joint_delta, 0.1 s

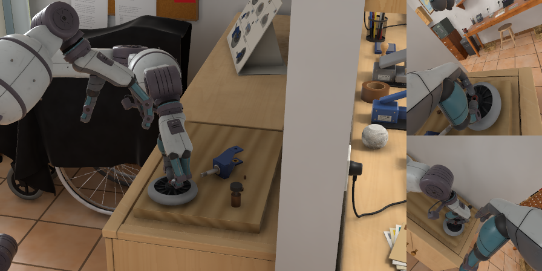R joints 138 62 -66 121 -99 98 -123, 647 -250 260, 0 0 -100, 100 0 0, 119, tips 21 -14 152, 30 130 154, 6 130 155. L joints 120 17 -74 91 76 -65 13, 773 -198 62, 2 -5 -100, -50 87 -5, 5, tips 24 -39 133, 27 -74 135, 9 -55 84. Torso joints 283. Camera 984 -1634 916, -9 89 -45, 100 10 0

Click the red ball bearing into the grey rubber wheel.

L499499500499499500500495t501497500i500503499m500500499
